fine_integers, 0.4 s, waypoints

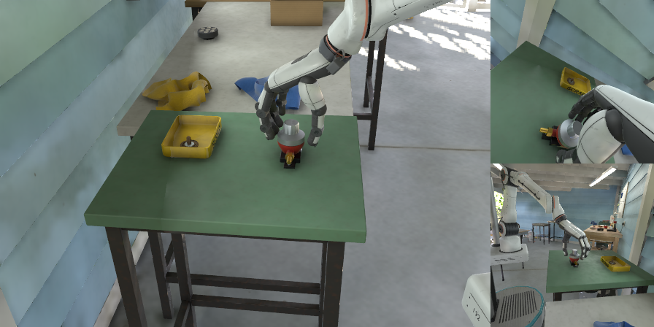R 412 -466 918, -1 1 -100, 83 -55 -2, 72, tips 21 20 177, 30 113 178, 5 114 179, -18 114 173, -39 116 155. Camera 602 472 1458, -8 -84 -54, -99 12 -4
41209,-46553,91765,-27593,-14776,162,7211,2144,2008,17679,3006,11335,17842,550,11363,17855,-1778,11362,17259,-3921,11625,15515

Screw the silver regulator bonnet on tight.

41188,-46751,91765,-23068,-21118,22,6348,2148,2372,17681,3004,10982,17843,550,11036,17755,-1778,11062,17259,-3920,11325,15515
